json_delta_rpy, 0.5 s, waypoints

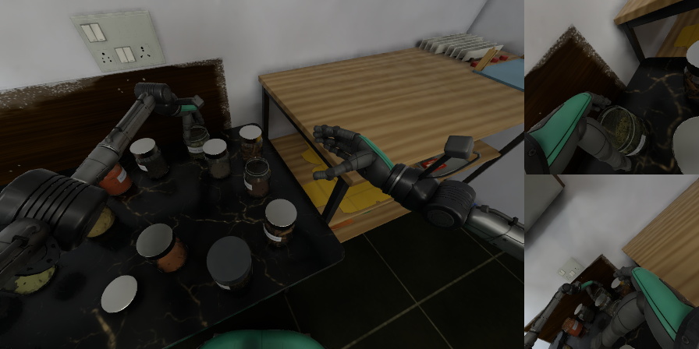R 493 -113 907, 17 97 -16, 98 -18 1, 96, tips 15 -19 119, 21 113 120, 4 114 121, -12 114 117, -28 111 97. L 768 238 744, 0 -1 -100, -99 13 0, 96, tips 15 14 122, 21 -108 123, 4 -108 125, -12 -109 121, -28 -106 101. Base. Head 0 36. Camera 193 0 1187, 65 0 -76, 0 -100 0

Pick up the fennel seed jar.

{"right": {"position": {"x": 0.0, "y": 0.0, "z": -0.2}, "thumb": {"thumb_x": 0.0, "thumb_y": 0.3, "thumb_z": -0.1}, "index": {"index_x": 0.0, "index_y": 0.4, "index_z": 0.0}, "middle": {"middle_x": -0.1, "middle_y": 0.1, "middle_z": -0.1}, "ring": {"ring_x": 0.0, "ring_y": 0.6, "ring_z": 0.3}, "little": {"little_x": -0.1, "little_y": 0.4, "little_z": 0.2}}, "left": {"position": {"x": 0.1, "y": 0.0, "z": 0.1}, "grip": 0.78, "thumb": {"thumb_x": -0.1, "thumb_y": -10.0, "thumb_z": 2.7}, "index": {"index_x": -0.1, "index_y": 17.8, "index_z": 1.8}, "middle": {"middle_x": 0.1, "middle_y": 22.8, "middle_z": 0.6}, "ring": {"ring_x": -0.6, "ring_y": 23.5, "ring_z": 0.6}, "little": {"little_x": 0.9, "little_y": 16.1, "little_z": 7.6}}, "base": {"forward": 0.0, "left": -0.1, "turn_left": 0.0}}
